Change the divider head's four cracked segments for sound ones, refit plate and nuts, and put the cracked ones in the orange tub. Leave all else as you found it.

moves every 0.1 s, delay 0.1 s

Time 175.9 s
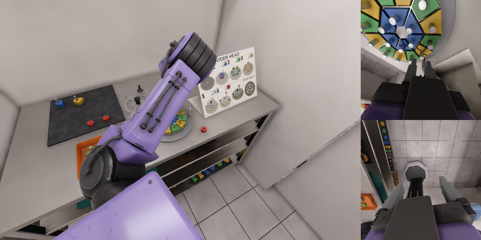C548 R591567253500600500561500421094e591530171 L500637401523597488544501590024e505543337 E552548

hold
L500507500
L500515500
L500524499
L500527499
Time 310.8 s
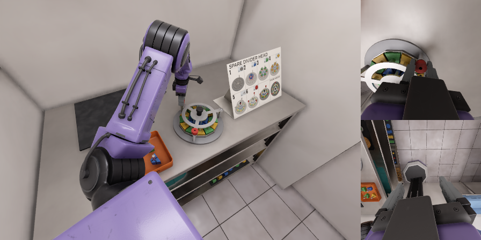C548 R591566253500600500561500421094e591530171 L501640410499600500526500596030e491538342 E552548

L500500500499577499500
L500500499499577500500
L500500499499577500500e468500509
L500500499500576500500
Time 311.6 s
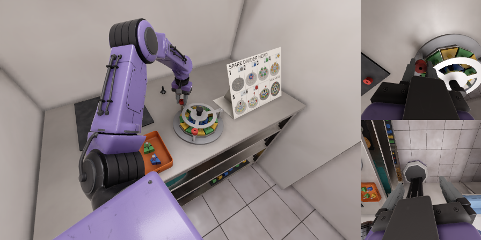C548 R591567253500600500561500421094e591530171 L501640410500600500583500445030e469539348 E552548

L499500499500576500500
L499500499500576500500e470515508
L499500499500576500500
L499500499500577500500
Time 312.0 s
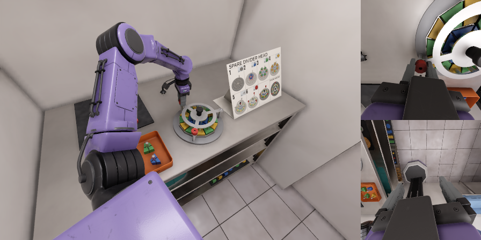C548 R591567253500600500561500421094e591530171 L501640410500600500509500400030e460543351 E552548

L499500499500576500500
L499500500500574500500
L499500500500568500500e479520505
L499500500500560500500
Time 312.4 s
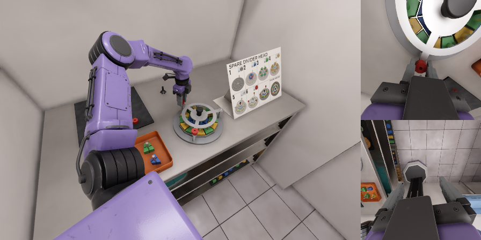C548 R591567253500600500561500421094e591530171 L501640410500600500431500428030e452549353 E552548

L499500500500551500500
L499500500500541500500
L499500500500531500500
L499500500500521500500
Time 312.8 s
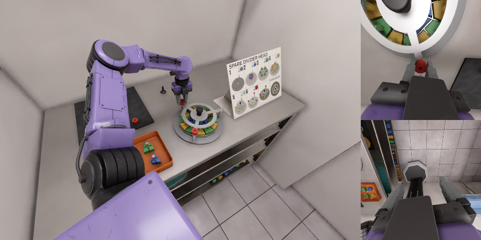C548 R591566253500600500561500421094e591530171 L501640410500600500404500471030e448553354 E552548

hold
hold
hold
hold
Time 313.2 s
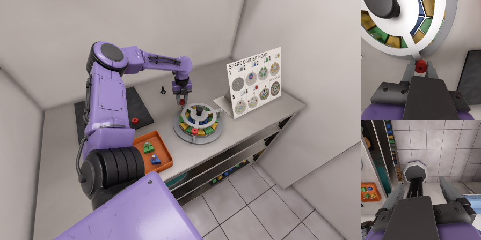C548 R591567253500600500561500421094e591530171 L501640410500600500402500479030e448554354 E552548

L499500500500502500514
hold
hold
hold
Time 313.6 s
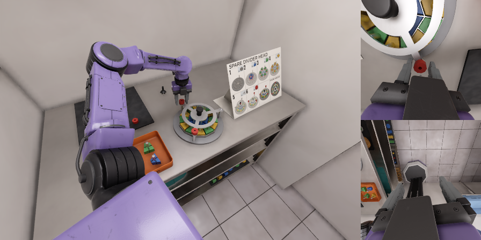C548 R591566253500600500561500421094e591530171 L501640410500600500402500481044e448554353 E552548

hold
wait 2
L500491500
L498480499500498500500
L489467496500490500500
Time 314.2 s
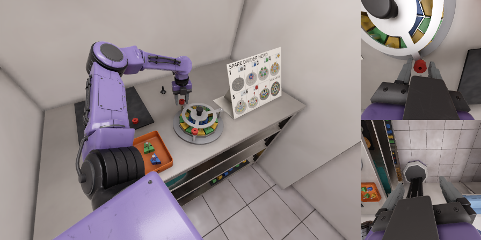C548 R591566253500600500561500421094e591530171 L501639410500600500402500481044e447553353 E552548

L476460491500479500500
L463467487500468500500
L455479483499460500500e480463473
L447491481498454501503e507441466
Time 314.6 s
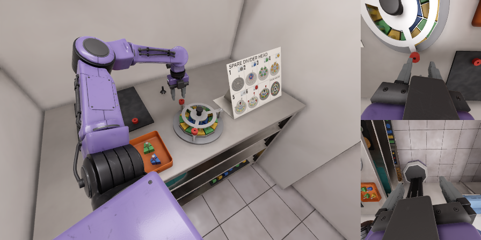C548 R591567253500600500561500421094e591530171 L493627408501600501409501458044e438546347 E552548

L439496480499447501500e529429461
L433496480500443501500e535437461
L431496479500440501500e532453466
L430498479500440501500e532466473
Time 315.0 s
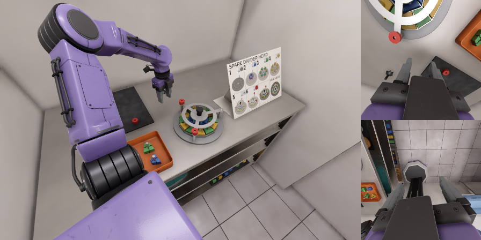C548 R591567253500600500561500421094e591530171 L473626401500600500448500414047e446525334 E552548

L430501479500440501500e536476481
L433508480500443501500e538487492
L439518481500447501500e535499505
L449533484500456501500e524511518
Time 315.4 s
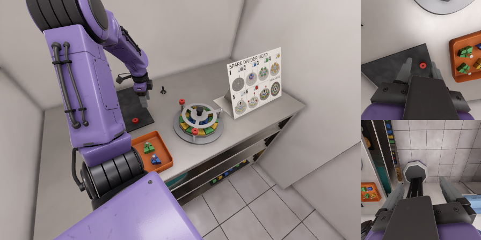C548 R591566253500600500561500421094e592530171 L451628394500600500514500401047e458519330 E552548

L462547488500467501500e509521527
L475552492500479500500e498525528
L486546496e494523523
L494531498500496500500e495516515
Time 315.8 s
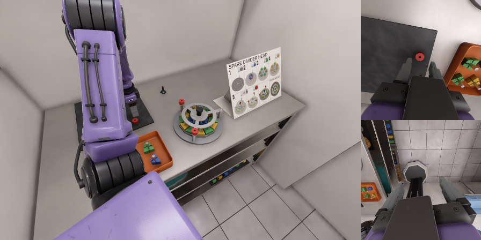C548 R591567253500600500561500421094e591530171 L439640390500600500548500412047e460525337 E552548

Le497508507
L501505499
hold
hold
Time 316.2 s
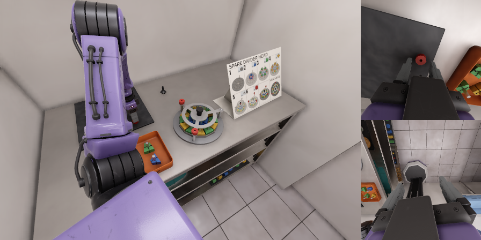C548 R591567253500600500561500421094e591530171 L438648390500600500551500414047e458529341 E552548

hold
L500506500
L500512500500500500497
L500519500
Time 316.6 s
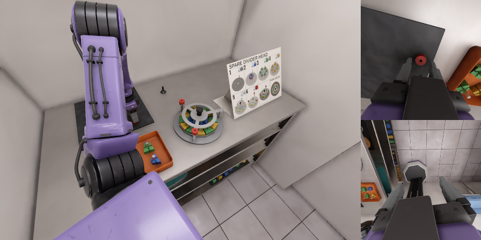C548 R591566253500600500561500421094e591530171 L438649390500600500551500414047e458530341 E552548

L500521501
L500518500
L500511500
hold
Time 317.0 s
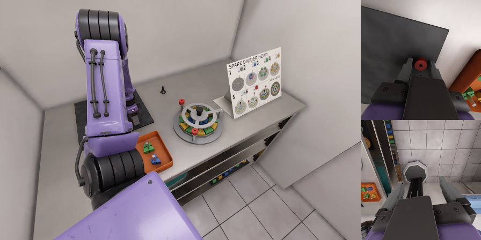C548 R591566253500600500561500421094e591530171 L438656390500600500551499414044e457533344 E552548

hold
hold
L500500500500500500460
L500501500500500500460
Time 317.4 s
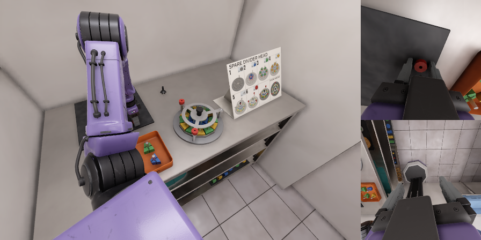C548 R591567253500600500561500421094e591530171 L438656390500600500551500414044e457534345 E552548

L500501500500500500465
hold
L500498500
L500495500
L500490500
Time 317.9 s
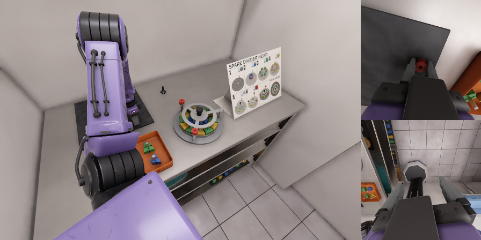C548 R591567253500600500561500421094e591530171 L438656390500600500551500414030e457533344 E552548

L500486499
L501485499
hold
hold
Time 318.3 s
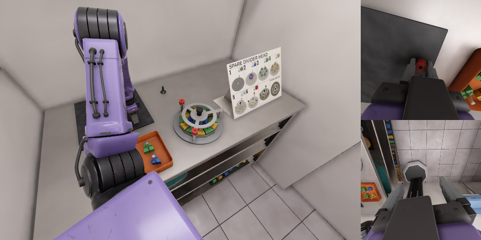C548 R591567253500600500561500421094e591530171 L438652390500600500551500414030e458531342 E552548

hold
hold
L500491501
L501479501
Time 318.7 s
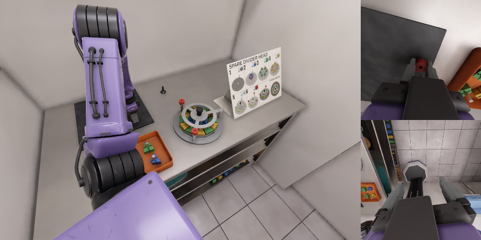C548 R591566253500600500561500421094e591530171 L438651390500600500551500414030e458530342 E552548

L506462502500496500500
L513451504500491500500
L527449510500482500500
L540455515500473500500
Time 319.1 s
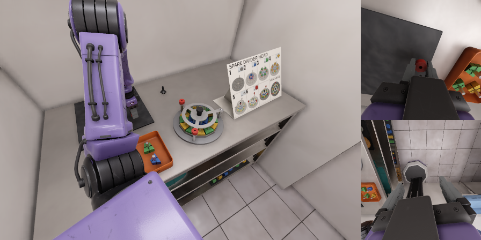C548 R591566253500600500561500421094e592530171 L440639391500600500556500417030e463523335 E552548

L552471520499465500500
L560485522499460500500
L564495524500457500500e550515504
L565499523500456499500e549518503
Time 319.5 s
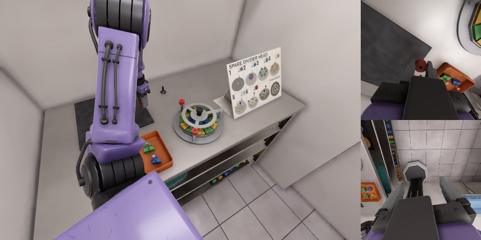C548 R591567253500600500561500421094e591530171 L457629397499600500584500446030e479524334 E552548

L566500521501456499500
L567500518500455499500
L567500515500455499500
L568500512500454499500
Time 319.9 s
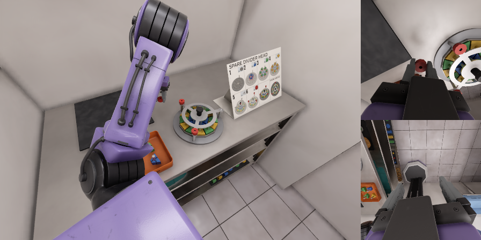C548 R591567253500600500561500421094e591530171 L479629404499600500600501495030e494531334 E552548

L568500508500454499500
L569500504500454500500
L569500499500454500500e533519487
L569500495501454500500e533519485
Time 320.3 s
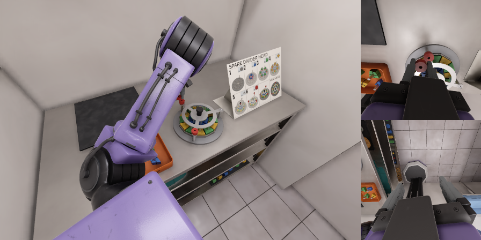C548 R591567253500600500561500421094e591530171 L502629407499600499589501546030e506537331 E552548

L568500491501455499500e530518484
L568500488500455499500
L567500486500455499500
L567500485500455499500
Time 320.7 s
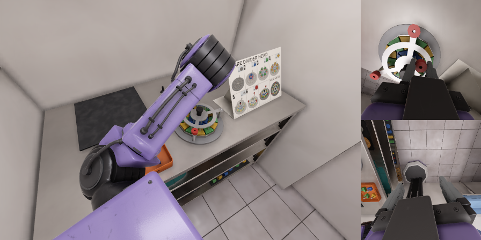C548 R591566253500600500561500421094e591530171 L525629404500600500553500585030e515543326 E552548

L566503484500456500500
L563506485500459500500
L548513488500468500500
L532518492500479499500
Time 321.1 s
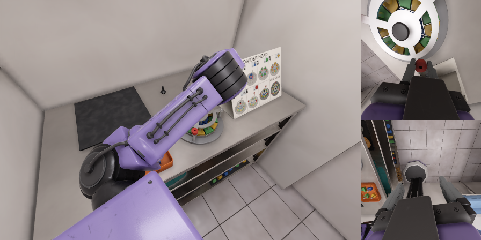C548 R591566253500600500561500421094e591530171 L547630398499600500507500600030e521550324 E552548

L515517497500489499500
L506511499
L501505500
hold
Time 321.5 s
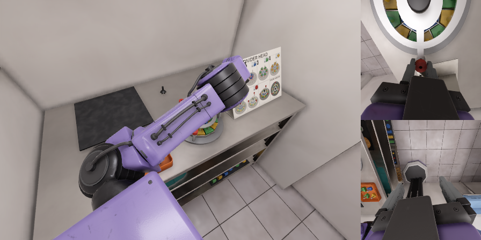C548 R591566253500600500561500421094e591530171 L553635397500600500493500600030e522553324 E552548

hold
hold
hold
hold
L500502500
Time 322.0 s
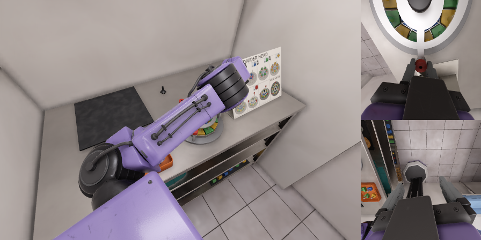C548 R591566253500600500561500421094e591530171 L553635397500600500493500600030e522553324 E552548

L500504500500499500500
L500505499
L500505500
L500504500
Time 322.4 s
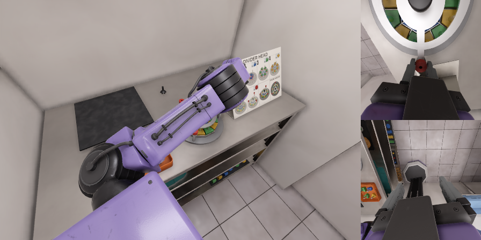C548 R591566253500600500561500421094e591530171 L553637397500600500492500600030e522554324 E552548

L500504500
L500503500
L500504500
L499504501
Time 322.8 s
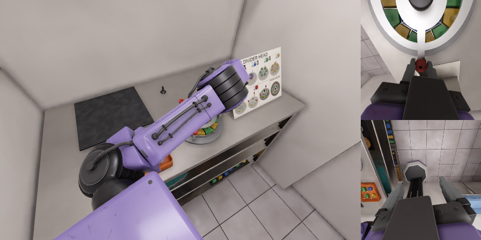C548 R591566253500600500561500421094e591530171 L553638397500600499492501600030e522555324 E552548

L499504500
L500500500
hold
hold
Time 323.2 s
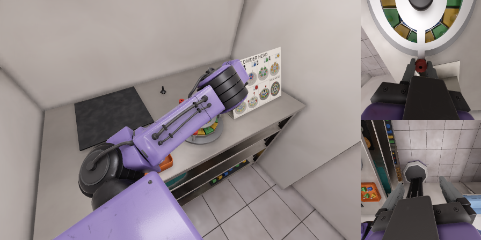C548 R591566253500600500561500421094e591530171 L553638397500600500492500600030e522555324 E552548

hold
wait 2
L499500500500523500500
L499501500500546500500
L499501500500564500500
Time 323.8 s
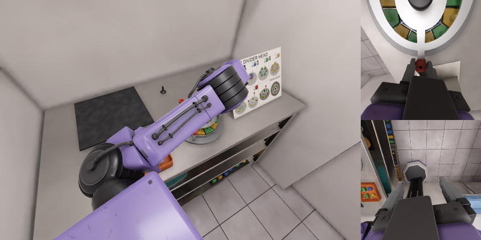C548 R591566253500600500561500421094e591530171 L553638397500600500504500600030e522554325 E552548

L499501500500569500500e496496503
L499501500500571500500
L499501500500571500500
L499501500500571500500
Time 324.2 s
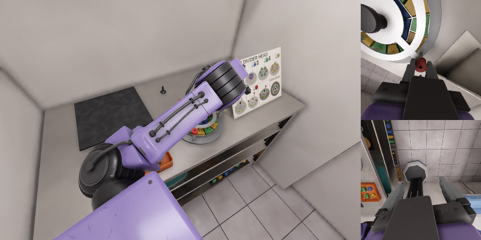C548 R591566253500600500561500421094e591530171 L553638397500600500567500574030e521553326 E552548

L499501501500571500500e495496504
L499501501500571500500
L499501501500571500500
L499501501500571500500
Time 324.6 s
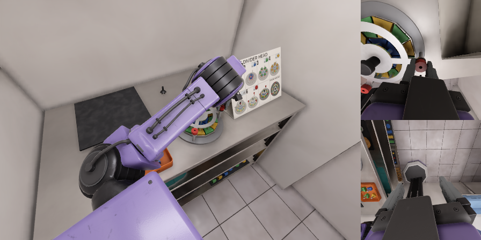C548 R591566253500600500561500421094e591530171 L553639397500600500600500491030e518551328 E552548

L499501501500571500500e493496505
L499501501500571500500
L499501501500571500500
L499501501500571500500
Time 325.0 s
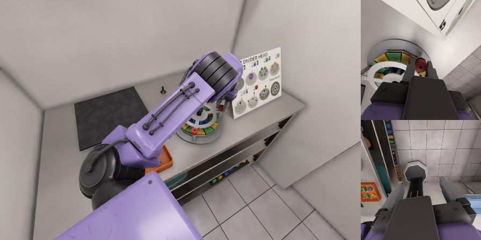C548 R591566253500600500561500421094e591530171 L553638397500600500569500427030e516550329 E552548

L499501501500571500500e491496508
L500501501500571500500
L500501501500571500500
L500501501500571500500
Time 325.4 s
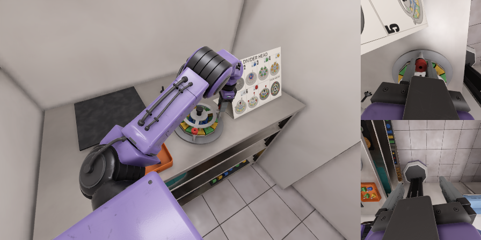C548 R591566253500600500561500421094e591530171 L553638397500600500483500401030e512548333 E552548

L500501501500571500500e490498509
L500501501500571500500
L500501501500567500500
L500501501500548500500
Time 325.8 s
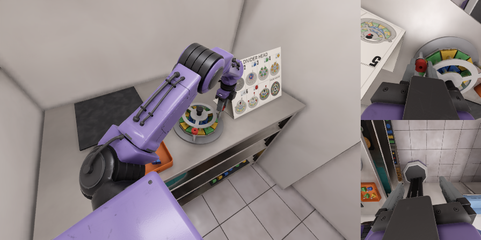C548 R591566253500600500561500421094e591530171 L553638397500600500416500446030e508547336 E552548

L500501501500526500500
hold
hold
hold
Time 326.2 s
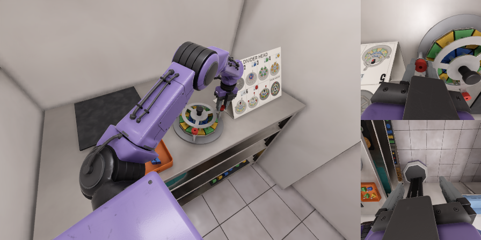C548 R591566253500600500561500421094e591530171 L553638397500600500403500475030e507547337 E552548

L500501501500499500510
hold
hold
L500500500500500500500
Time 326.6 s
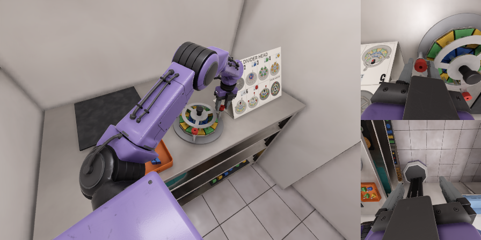C548 R591566253500600500561500421094e591530171 L553639397500600500403500475040e507547337 E552548

L500499499500496500500
L500499499500477500500
L500499499500455500500
L500499499500438500500e513501489
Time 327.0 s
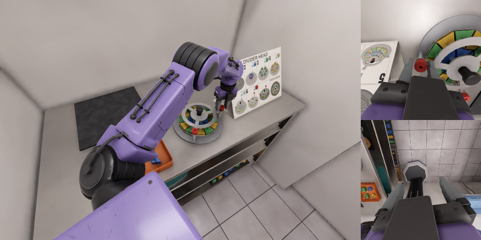C548 R591566253500600500561500421094e591530171 L553639397500600500405500469040e507547337 E552548

L500500500500431500500
L500500500500430500500
L500500500500429500500
L500499500500429500500
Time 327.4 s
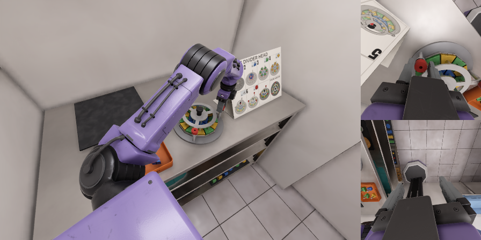C548 R591566253500600500561500421094e591530171 L553639397500600500452500412040e511548333 E552548

L499500500500429500500
L499500500500429500500e511505491
L500500500500430500500
L500500500500430500500
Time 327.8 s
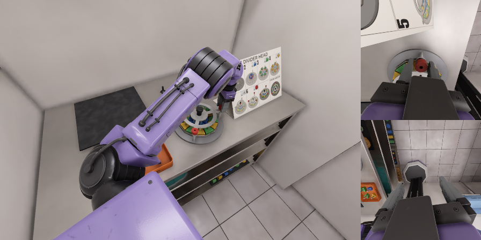C548 R591566253500600500561500421094e591530171 L553639397500600500541500409040e516549330 E552548

L501499500500429500500
L500500500500429500500
L500500500500429500500e508506493
L500500500500429499500
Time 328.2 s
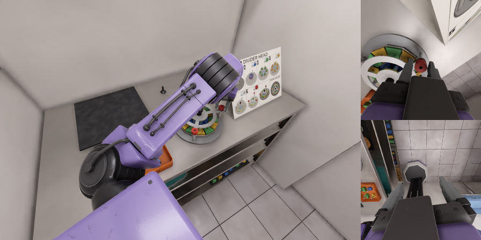C548 R591566253500600500561500421094e591530171 L553638397499600500595501468040e518551328 E552548

L500500500500429499500
L500500499500429500500
L499500500500429500500e506505495
L500500500500429500500
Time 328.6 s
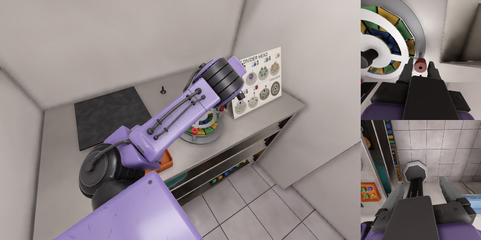C548 R591566253500600500561500421094e591530171 L553639397500600500588500548040e520552326 E552548

L500500500500429500500
L500500500500429500500e505506496
L500500500500433500500
L500500500500452500500
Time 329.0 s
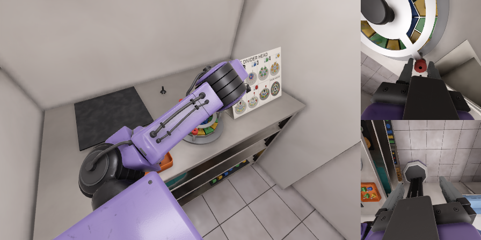C548 R591566253500600500561500421094e591530171 L553639397500600500534500594040e521554325 E552548

L500499500500474499461
hold
hold
hold
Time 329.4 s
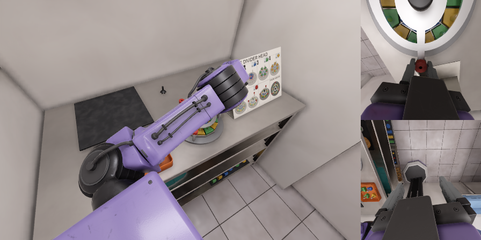C548 R591566253500600500561500421094e591530171 L553638397500600500492500600030e522554325 E552548

L500500501500504500500
L500500501500523500500
L500500501500546500500e498499501
L500500501500563500500
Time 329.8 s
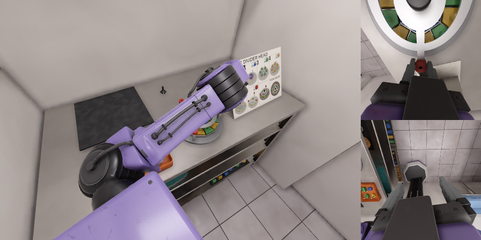C548 R591566253500600500561500421094e591530171 L553639397500600500505500600030e522554325 E552548

L500500501500569500500
L500500501500571500500
L500500501500571500500e495495502
L499500501500571500500
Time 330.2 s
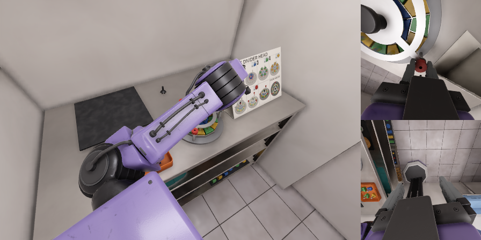C548 R591566253500600500561500421094e591530171 L553639397500600500574500567030e520553327 E552548

L499500501500571500500
L499500501500571500500
L499500500500571500500e494495504
L499500500500571500500
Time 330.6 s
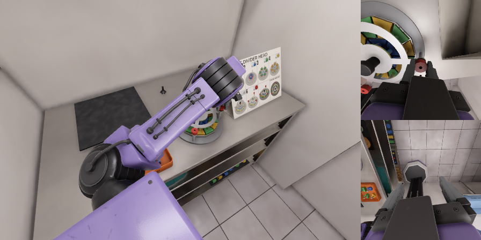C548 R591566253500600500561500421094e591530171 L553639397500600500600500491030e518551328 E552548

L499500500500571500500
L499500500500571500500
L499500500500571500500e493495506
L499500500500571500500
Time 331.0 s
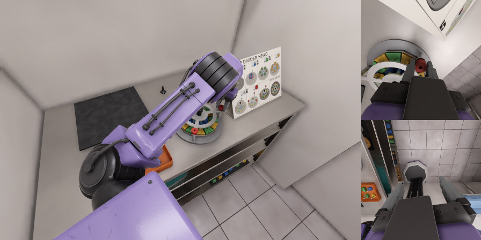C548 R591566253500600500561500421094e591530171 L553639397500600500569500427030e516550329 E552548

L499500501500571500500
L499500501500571500500
L499500501500571500500e491497508
L499500501500571500500
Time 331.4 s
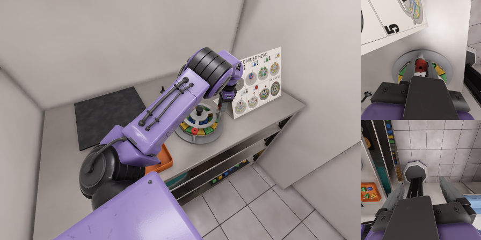C548 R591566253500600500561500421094e591530171 L553639397500600500483500401030e512548333 E552548

L499500501500571500500
L499500501500571500500
L499500501500567500500
L499500501500548500500
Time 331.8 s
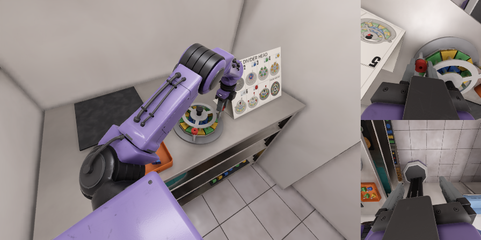C548 R591566253500600500561500421094e591530171 L553639397500600500416500446030e509547336 E552548

L499500501500526500500
L500500500
hold
hold
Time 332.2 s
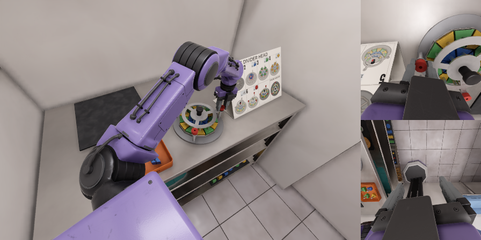C548 R591566253500600500561500421094e591530171 L553639397500600500403500475030e507547337 E552548

L500500500500500500510
hold
hold
hold
